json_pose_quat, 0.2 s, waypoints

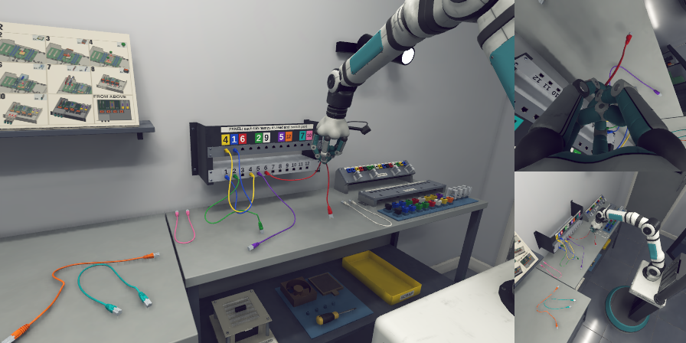R 692 -129 1106, 24 -6 -97, 0 100 -6, 2, tips 0 -1 142, -13 4 116, 7 11 144, -8 11 143, 20 7 90. Base. Camera -11 447 1308, 87 -40 -27, -41 -91 2
{"arm": {"position": [0.692, -0.129, 1.106], "rotation": [0.119, -0.001, 0.992, -0.029], "gripper": 0.002, "thumb": [0.000, -0.001, 0.142], "index": [-0.013, 0.004, 0.116], "middle": [0.007, 0.011, 0.144], "ring": [-0.008, 0.011, 0.143], "little": [0.020, 0.007, 0.090]}, "base": [0.000, 0.000, 0.000]}

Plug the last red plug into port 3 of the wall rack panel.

{"arm": {"position": [0.689, -0.157, 1.101], "rotation": [0.105, -0.244, 0.962, -0.065], "gripper": 0.000, "thumb": [0.000, 0.003, 0.139], "index": [-0.016, 0.005, 0.111], "middle": [0.005, 0.006, 0.143], "ring": [-0.006, 0.009, 0.142], "little": [0.020, 0.007, 0.093]}}
